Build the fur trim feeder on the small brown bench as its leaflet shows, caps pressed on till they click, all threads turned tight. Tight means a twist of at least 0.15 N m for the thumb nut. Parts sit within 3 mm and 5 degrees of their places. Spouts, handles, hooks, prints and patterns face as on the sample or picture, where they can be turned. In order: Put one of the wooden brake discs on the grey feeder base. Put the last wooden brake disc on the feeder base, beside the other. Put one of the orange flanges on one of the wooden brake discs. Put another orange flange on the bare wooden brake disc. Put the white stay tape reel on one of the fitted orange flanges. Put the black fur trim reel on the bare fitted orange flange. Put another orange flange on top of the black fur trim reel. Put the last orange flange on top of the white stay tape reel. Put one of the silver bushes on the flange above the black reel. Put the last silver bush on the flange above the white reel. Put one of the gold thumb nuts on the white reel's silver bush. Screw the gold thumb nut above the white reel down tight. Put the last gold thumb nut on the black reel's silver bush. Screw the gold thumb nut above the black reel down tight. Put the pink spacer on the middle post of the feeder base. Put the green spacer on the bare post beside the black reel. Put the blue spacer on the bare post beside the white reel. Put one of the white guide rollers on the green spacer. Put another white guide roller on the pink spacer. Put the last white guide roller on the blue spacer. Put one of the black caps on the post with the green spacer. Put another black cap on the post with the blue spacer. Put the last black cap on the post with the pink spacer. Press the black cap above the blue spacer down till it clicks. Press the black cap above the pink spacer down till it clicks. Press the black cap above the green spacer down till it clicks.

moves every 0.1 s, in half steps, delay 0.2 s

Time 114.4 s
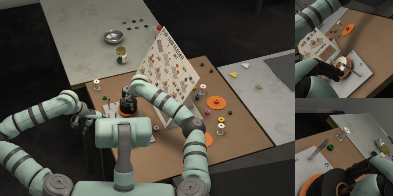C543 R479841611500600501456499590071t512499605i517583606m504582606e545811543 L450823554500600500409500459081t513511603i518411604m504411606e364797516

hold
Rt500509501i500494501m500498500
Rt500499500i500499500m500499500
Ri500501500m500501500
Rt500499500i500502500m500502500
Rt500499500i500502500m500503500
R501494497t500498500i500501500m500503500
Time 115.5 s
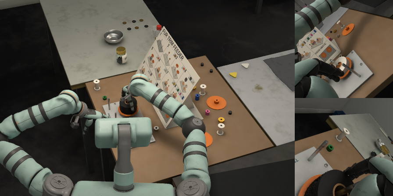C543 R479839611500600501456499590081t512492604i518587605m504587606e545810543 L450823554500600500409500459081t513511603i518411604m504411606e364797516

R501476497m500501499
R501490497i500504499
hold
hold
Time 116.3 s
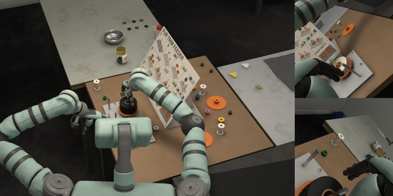C543 R479831611500600501456499590080t513492604i518584606m504586605e544806542 L450823554500600500409500459081t513511603i518411604m504411606e364797516

R504400495500502500500t499512500i500493499m500489500
R513400495500504500500t500504500i500498500m500499500
R540410495500506500500t500509500i500492500m500497500
R567422494500508500500t500503500i500496500m500497500
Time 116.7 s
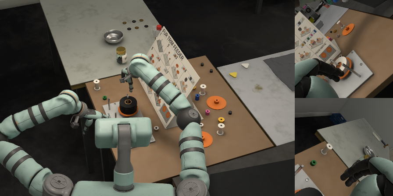C543 R479811611500600500457500590052t513507604i518572605m504571605e539796541 L450823554500600500409500459081t513511603i518411604m504411606e364797516

R586436496500508500500t500506500i500496500m500497500
R595446496500508500500t500499500i500499500
R600454493502510499500i500501500m500499500
R600458493502512499500i500501500e553484486
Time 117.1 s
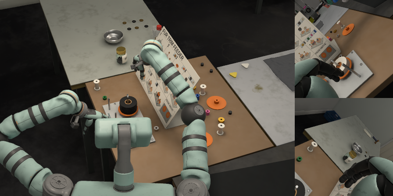C543 R494796611500600500462500593044t513512604i518568605m504569605e543787539 L450823554500600500409500459081t513511603i518411604m504411606e364797516

R601460495500514500500
R602460492501514502500
R602462492500514500500
R603464494502514499500
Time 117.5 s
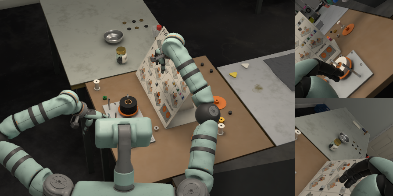C543 R516787610499600501471499596045t513510604i518568605m504568605e555783535 L450823554500600500409500459081t513511603i518411604m504411606e364797516

R602464492502512499500
R602466492500510500500
R602474496500510500500
R602488501499508498500
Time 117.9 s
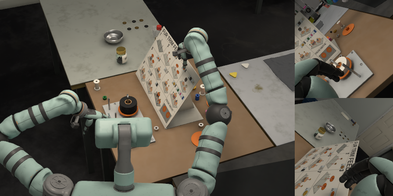C543 R539779610499600502480498598045t513510604i518568605m504568605e564781531 L450823554500600500409500459081t513511603i518411604m504411606e364797516

R599514509499506498500
R591536518499506498500
R576558526
R560574529500504500500
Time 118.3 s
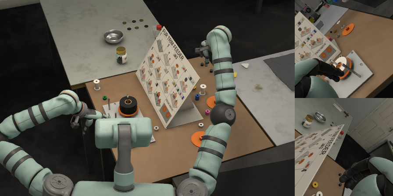C543 R561780611499600501486499599045t513510604i518568605m504568605e567779529 L450823554500600500409500459081t513511603i518411604m504411606e364797516

R547586530
R536590531501504497500
R532592531501504497500
R528594528500504500500
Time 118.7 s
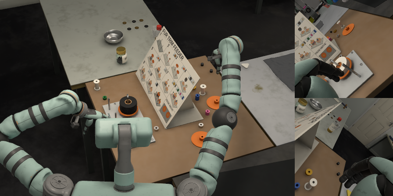C543 R574797619499600500488500599045t513510604i518568605m504568605e570785531 L450823554500600500409500459081t513511603i518411604m504411606e364797516

R524596524500504500500
R518598518502504499500
R511600508502504499500
R504598500e538562491
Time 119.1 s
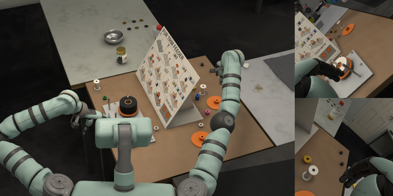C543 R580819626500600500491500600045t513510604i518568605m504568605e569795534 L450823554500600500409500459081t513511603i518411604m504411606e364797516

R500584496
R498568492
R496546493
R497528495
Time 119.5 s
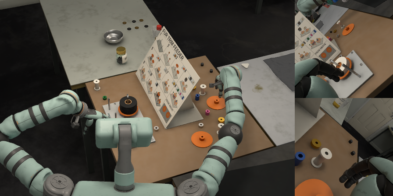C543 R581841627500600500493500600045t513510604i518568605m504568605e579810532 L450823554500600500409500459081t513511603i518411604m504411606e364797516

R498512496
hold
hold
hold
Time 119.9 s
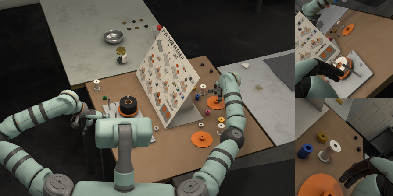C543 R581845627500600500493500600045t513510604i518568605m504568605e580812531 L450823554500600500409500459081t513511603i518411604m504411606e364797516

hold
hold
R495496494
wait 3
R498506496t500505500i500496500m500496500
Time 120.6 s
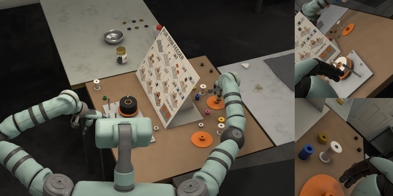C543 R580845627500600500493500600045t513510604i518568605m504568605e580812531 L450823554500600500409500459081t513511603i518411604m504411606e364797516

R497516495t500510500i500490500m500490500
R497522495t500512500i500488500m500488500
R498520496t500511500i500488500m500488500
R498516496t500510500i500492500m500490500
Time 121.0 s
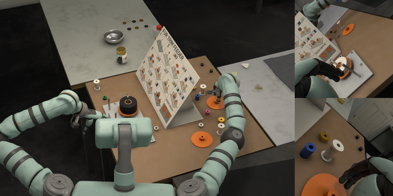C543 R580848627500600500493500600037t513514605i518564605m504564605e581813531 L450823554500600500409500459081t513511603i518411604m504411606e364797516

R500508496t500504500i500494500m500495500
Rt500500499i500498499m500500499
Rt500505498i500496499m500499499
Rt501511497i500494498m500498499
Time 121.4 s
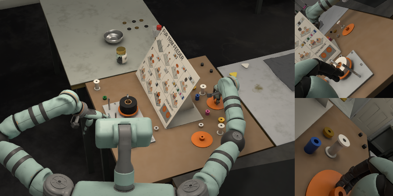C543 R580851627500600500493500600017t513523605i518554606m504553606e581815531 L450823554500600500409500459081t513511603i518411604m504411606e364797516

R498498496t501512497i500493498m500497499
Rt501512497i499492498m500496499
Rt501510498i499493498
Rt501508498i499494498m500497499
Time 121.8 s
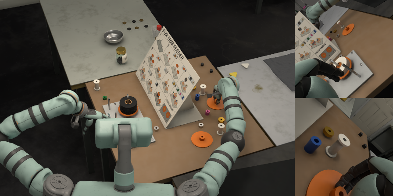C543 R580852627500600500493500600016t513524604i518553605m504553605e581816531 L450823554500600500409500459081t513511603i518411604m504411606e364797516

Rt501509498
Rt501510497i500493498m500497499
hold
R500494496t501511497
R500488496
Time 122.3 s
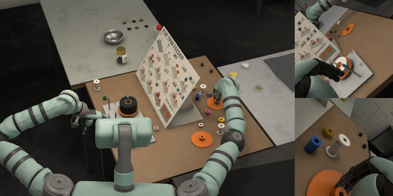C543 R580852627500600500493500600016t513524604i518553605m503553605e581816531 L450823554500600500409500459081t513511603i518411604m504411606e364797516

R498474496m500496499
R498454496
R499428494
R499406494
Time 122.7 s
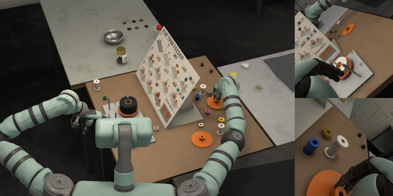C543 R580848627500600500493500600016t513524604i518553605m503553605e580813531 L450823554500600500409500459081t513511603i518411604m504411606e364797516

R496396493
R494394492
R488394486t501512496i499492497
R479396477t501512497
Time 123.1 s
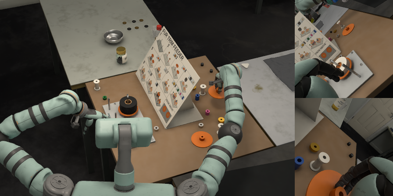C543 R580828627500600500493500600016t513524604i518553605m503553605e574801533 L450823554500600500409500459081t513511603i518411604m504411606e364797516

R473398469502502499500m501496498
R466400466503504501500
R465404464503504501500
R463406463502504499500e485452492
